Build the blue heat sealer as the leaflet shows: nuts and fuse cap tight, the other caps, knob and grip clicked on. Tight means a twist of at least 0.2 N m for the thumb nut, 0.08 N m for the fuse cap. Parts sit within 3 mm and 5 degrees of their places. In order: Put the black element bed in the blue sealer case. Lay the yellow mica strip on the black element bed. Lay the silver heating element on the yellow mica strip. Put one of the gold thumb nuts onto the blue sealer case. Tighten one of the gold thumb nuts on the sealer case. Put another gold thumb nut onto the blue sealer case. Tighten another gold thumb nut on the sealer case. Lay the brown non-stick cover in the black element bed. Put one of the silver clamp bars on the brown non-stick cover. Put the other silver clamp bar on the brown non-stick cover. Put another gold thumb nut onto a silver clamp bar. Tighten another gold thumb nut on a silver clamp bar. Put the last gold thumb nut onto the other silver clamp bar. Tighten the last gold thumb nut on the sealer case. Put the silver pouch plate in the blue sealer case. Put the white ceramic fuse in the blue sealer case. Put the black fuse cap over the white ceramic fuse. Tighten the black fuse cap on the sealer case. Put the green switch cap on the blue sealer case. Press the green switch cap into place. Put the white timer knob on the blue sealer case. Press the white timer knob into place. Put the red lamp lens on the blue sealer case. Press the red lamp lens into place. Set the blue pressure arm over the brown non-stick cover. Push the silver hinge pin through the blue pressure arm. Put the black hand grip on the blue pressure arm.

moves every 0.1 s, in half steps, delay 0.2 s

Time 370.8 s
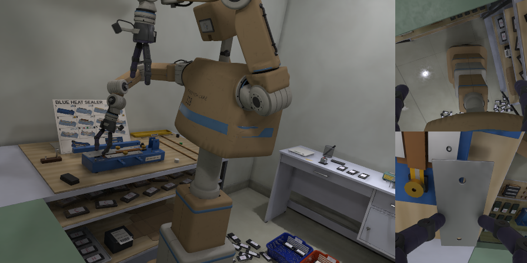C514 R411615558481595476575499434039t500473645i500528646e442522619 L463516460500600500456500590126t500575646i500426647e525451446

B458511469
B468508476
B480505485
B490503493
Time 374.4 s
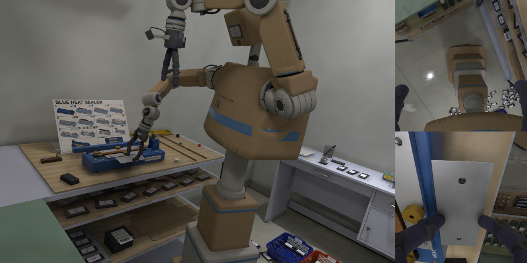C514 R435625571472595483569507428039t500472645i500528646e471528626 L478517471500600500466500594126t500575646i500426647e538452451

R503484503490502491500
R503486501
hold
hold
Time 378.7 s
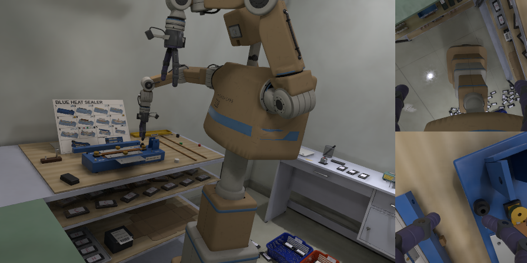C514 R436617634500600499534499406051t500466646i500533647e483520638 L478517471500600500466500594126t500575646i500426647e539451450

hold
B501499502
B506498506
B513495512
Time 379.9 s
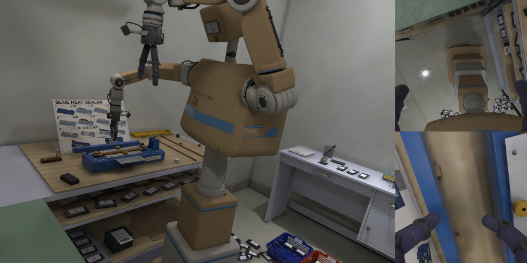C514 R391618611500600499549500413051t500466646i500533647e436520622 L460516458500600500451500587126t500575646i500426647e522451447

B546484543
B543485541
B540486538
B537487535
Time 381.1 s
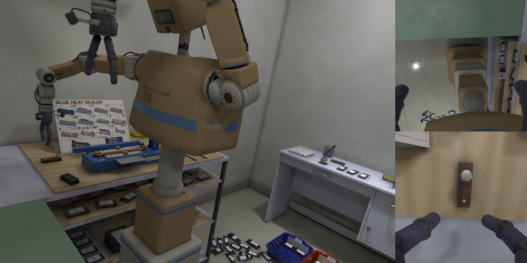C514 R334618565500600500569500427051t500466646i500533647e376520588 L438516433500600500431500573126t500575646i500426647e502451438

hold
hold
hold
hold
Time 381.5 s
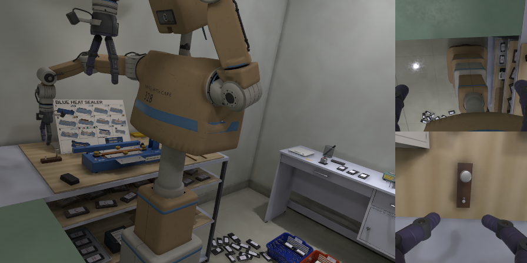C514 R333618565500600500569500427051t500466646i500533647e375520587 L437517433500600500431500573126t500575646i500426647e501451438

R506508499t500504500i500496500
R505524498t500512500i500488500
R505530496t500512500i500488500
R505530496t500512500i500488500
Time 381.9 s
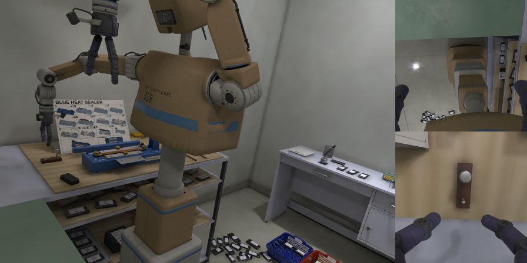C514 R334620565500600500569500427043t500470646i500530647e375521586 L438516433500600500431500573126t500575646i500426647e501451438

R505528498t500507498i500490497
R505528498t500504500i500496500
R505528498t500507498i500489497
R505528498t500499501i500502501
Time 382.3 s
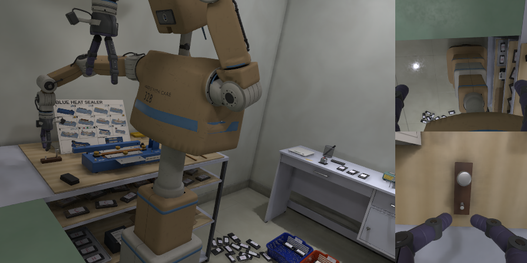C514 R334628564500600500569500427019t500482645i500517645e374524584 L438517433500600500431500573126t500575646i500426647e501451438

R505530498t500499501i500501501
R504528498t500497501
R504522498
R504516500i500501500
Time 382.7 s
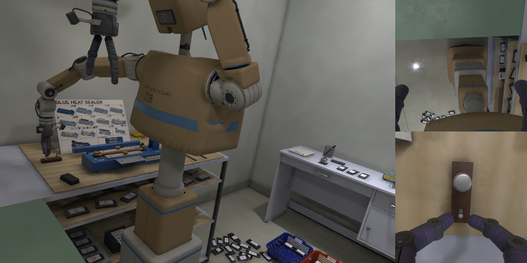C514 R335635564500600500569500427018t500482646i500517646e373527581 L438517433500600500431500573126t500575646i500426647e501451438

R504506500
hold
hold
hold
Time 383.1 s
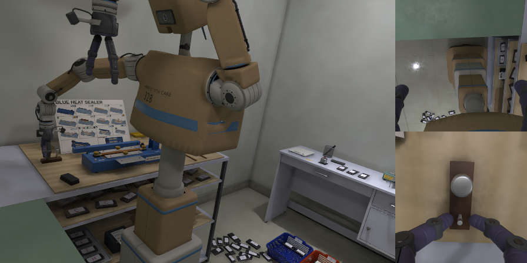C514 R335637564500600500569500427019t500482646i500518646e372529580 L438517433500600500431500573126t500575646i500426647e501451438

hold
hold
R502494499
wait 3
R503498501t500505500i500495500
hold
R502498499t500505500
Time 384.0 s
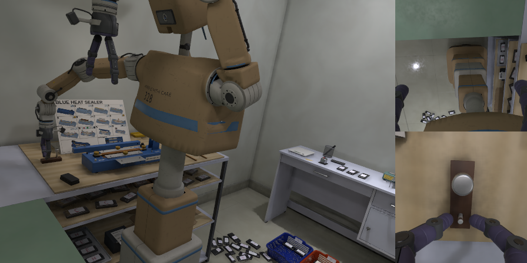C514 R334637564500600500569500427019t500482646i500518646e372529580 L438517433500600500431500573126t500575646i500426647e501451438

Rt500505500i500495500
Rt500505500i500495500
R504496500t500505500i500495500
Rt500505500i500495500
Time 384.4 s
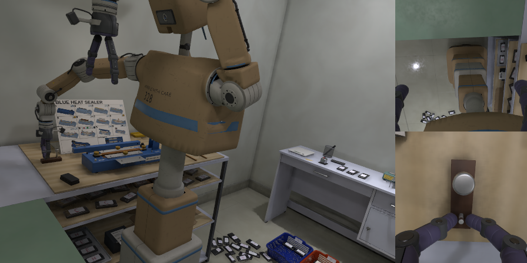C514 R334637564500600500569500427007t500489646i500512647e372529579 L438517433500600500431500573126t500575646i500426647e501451438

Rt500503499i500495498
Rt500506497i500491496
R504494500t500508495i500487493
R504478500i500488494
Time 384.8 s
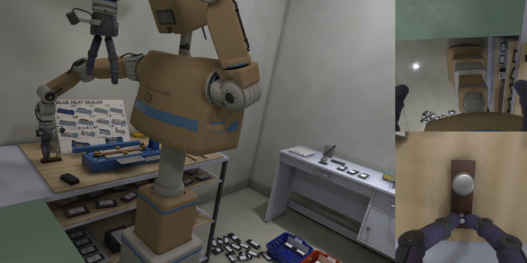C514 R334637564500600500569500427003t500491647i500510647e372529579 L438517433500600500431500573126t500575646i500426647e501451438

R504458494t500509496i500487494
R507448466500498500500i500488495
R513446435502494499500i500487495
R518444407502490499500
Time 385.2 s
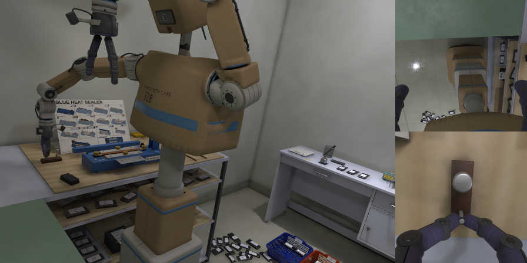C514 R335632563500600500569500427001t500491646i500509646e373525582 L438517433500600500431500573126t500575646i500426647e501451438

R518440389500490500500
R519440384500490500500e474478442
R518442387500490500500e475480434
R516450408500492500500e480484441
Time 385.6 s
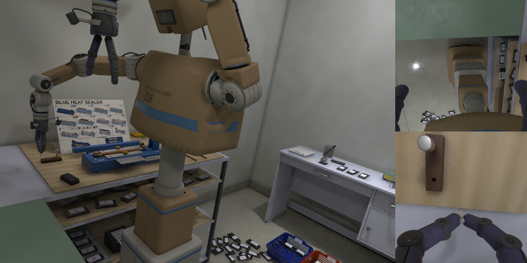C514 R337620542499600500573500432001t500492646i500509647e369522574 L438517433500600500431500573126t500575646i500426647e501451438

R515464434499494498500
R510478463
hold
R502496499
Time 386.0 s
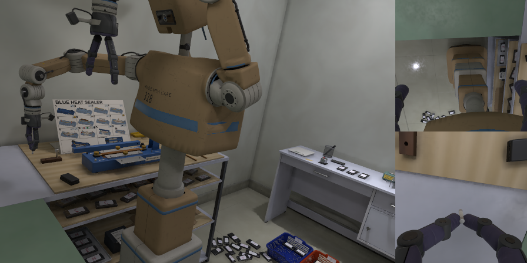C514 R340611524499600499577500436001t500492646i500509647e366519565 L438517433500600500431500573126t500575646i500426647e501451438

hold
hold
B496500499
B489500498
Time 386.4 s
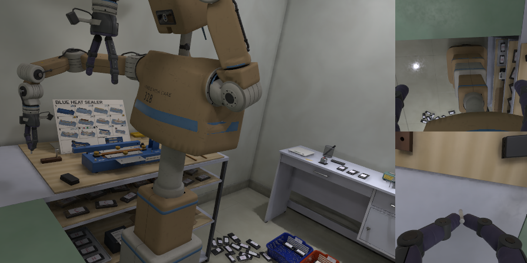C514 R340611524500600499577500436001t500492646i500509647e366519565 L438517433500600500431500573126t500575646i500426647e501451438

B480499497
B471499496
B463499495
B457499494
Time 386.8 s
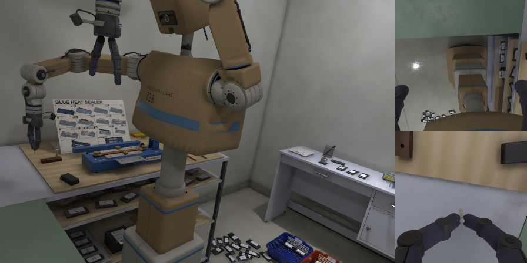C514 R344611529500600500577500436001t500492646i500509647e373519573 L441517437500600500432500573126t500575646i500426647e507451444

R504496498 B450499492
B444499491
B437499491
B435499490
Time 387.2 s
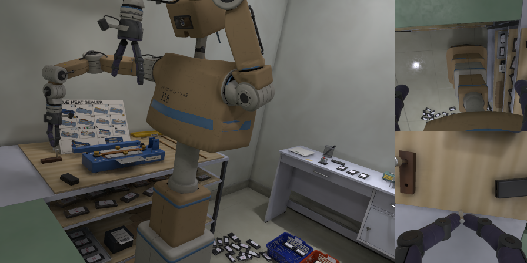C514 R359611546500600499575500434001t500492646i500509647e389519590 L454517452500600500433500575126t500575646i500426647e520451458

B432499490
B428499489
B427499489
B428499489
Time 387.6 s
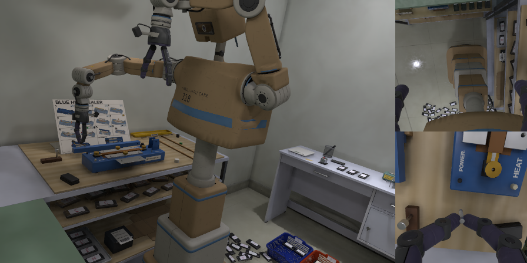C514 R381611569500600499573500432001t500492646i500509647e413519612 L473517473500600500435500576126t500575646i500426647e540451477

B429498489
B431498490
B433499490
L504498500 B439499491
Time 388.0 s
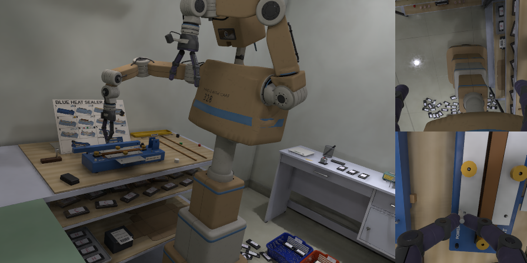C514 R405611594500600499571500429001t500492646i500509647e438519636 L494517495500600500438500579126t500575646i500426647e560451497

B444499492
B449499492
B456499493
B463499494
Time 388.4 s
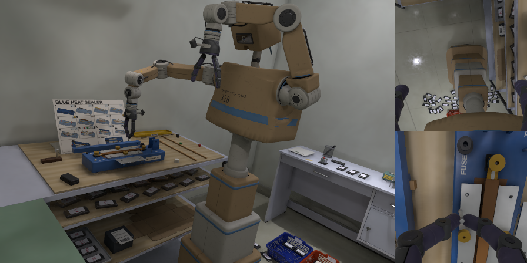C514 R426611614500600499569500428001t500492646i500509647e459519653 L513517512500600500440500580126t500575646i500426647e577452512

B472500496
B480500497
B488500498
hold
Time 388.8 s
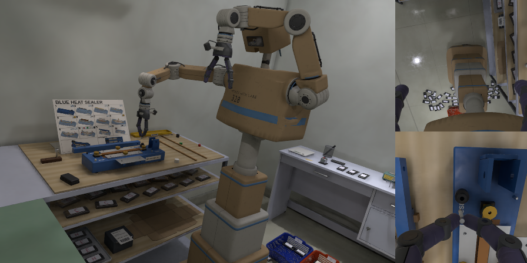C514 R438611625500600499568500427001t500492646i500509647e470519663 L523517522500600500441500581126t500575646i500426647e586452520

hold
hold
hold
hold
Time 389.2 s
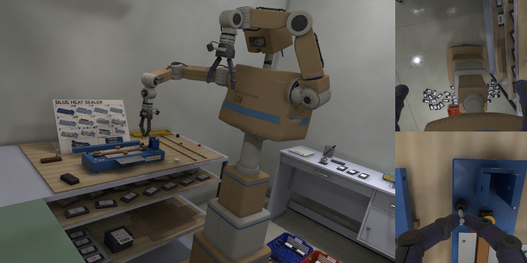C514 R440611626500600499568500426001t500492646i500509647e471519664 L524517523500600500442500581126t500575646i500426647e587452520

hold
hold
hold
R501502497i500486493
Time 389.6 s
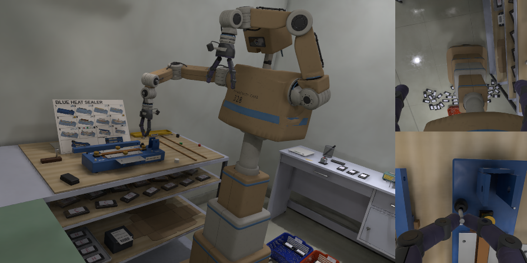C514 R440611627500600499568500426001t500492646i500509647e471519664 L524516524500600500442500581126t500575646i500426647e588451520

R503508497
R503512497
R500512496
R500510496
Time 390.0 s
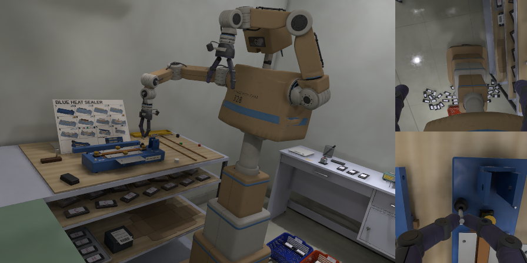C514 R440613626500600499568500426000t500492646i500509646e471520663 L524517523500600500442500581126t500575646i500426647e588451520

R502506495500498500500
R503502497
hold
hold
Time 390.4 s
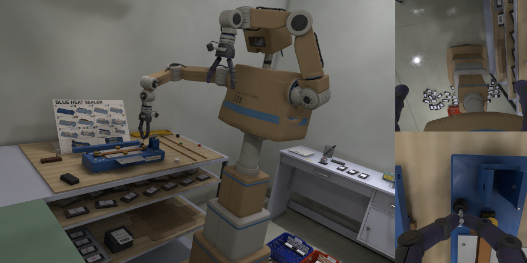C514 R439615625500600499568500427000t500492646i500509646e470521661 L524517523500600500442500581126t500575646i500426647e588451520

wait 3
R504498500
hold
R504496500
hold
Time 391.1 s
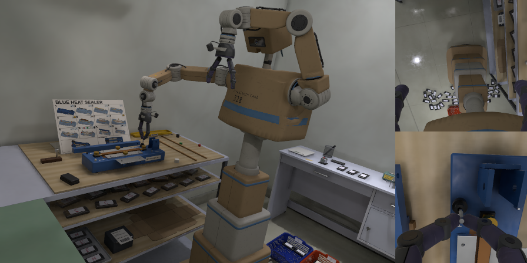C514 R439616625500600499568500427000t500492646i500509646e471521662 L524517523500600500442500581126t500575646i500426647e588451520

hold
R501498502500500496500
R499498503500500491500
R501496502499500492500
R503496501
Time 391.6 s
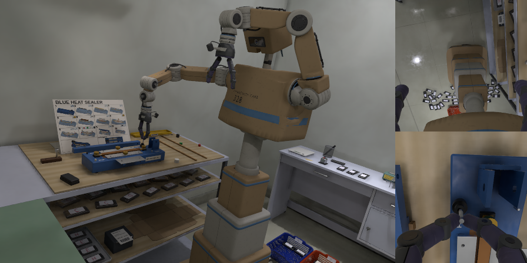C514 R439616625502600499568498427000t500492646i500509646e470521660 L524517523500600500442500581126t500575646i500426647e588451520

R503496501500500500500
hold
hold
R504498498
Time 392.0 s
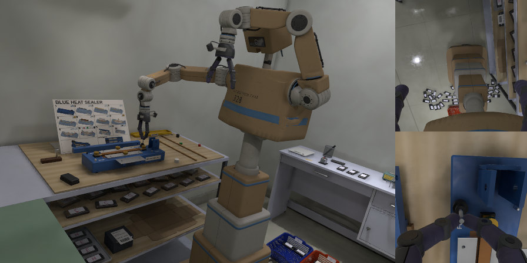C514 R439616626505600499568496427000t500491646i500509646e470521660 L524517523500600500442500581126t500575646i500426647e588451520

R504498498502500499500
R504500498
R503500497
R501500497
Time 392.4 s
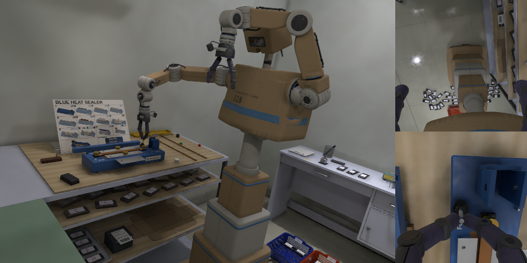C514 R439616626505600500568496427000t500491646i500509646e470521659 L524517523500600500442500581126t500575646i500426647e588451520

R502500499
R504502500
hold
hold
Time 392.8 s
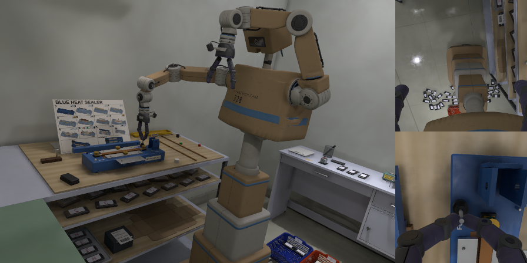C514 R438617625505600500568496427000t500491646i500509646e470522658 L524517523500600500442500581126t500575646i500426647e588451520

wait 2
R502504499
R502512499
R504516500
R504514500
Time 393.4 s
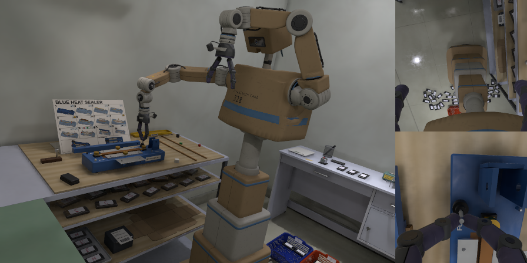C514 R438618625505600500568496427000t500491646i500509646e469523657 L524517523500600500442500581126t500575646i500426647e588451520

hold
hold
hold
Rt500505498i500493497
